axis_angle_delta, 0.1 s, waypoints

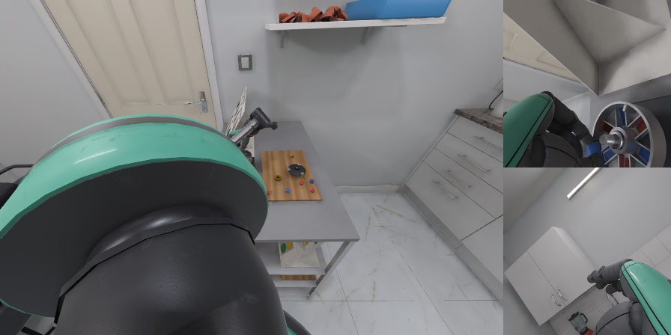R 510 -246 642, 82 57 4, 51 -76 40, 96, tips 15 -12 123, 21 106 124, 4 106 125, -13 107 122, -28 104 102. L 273 687 117, -35 -4 -93, 11 -99 0, 2, tips 15 -35 124, 16 -59 125, 7 -45 62, -10 -43 55, -22 -42 51. Base. Head 63 40. Camera 53 76 569, 33 69 -65, 89 -45 -3

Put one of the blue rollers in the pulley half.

right position: 0.0 0.0 0.0; rotation: 0.16 0.90 -0.40 0.1
left position: 0.0 -0.1 -2.4; rotation: 0.15 -0.10 0.98 1.0; gripper: 0.0; thumb: 0.1 -1.1 -0.4; index: 0.2 1.1 -0.4; middle: 0.0 0.0 0.0; ring: 0.0 0.1 0.0; little: 0.1 0.0 0.1
base: 0.0 0.0 0.0
head: -0.3 -0.1
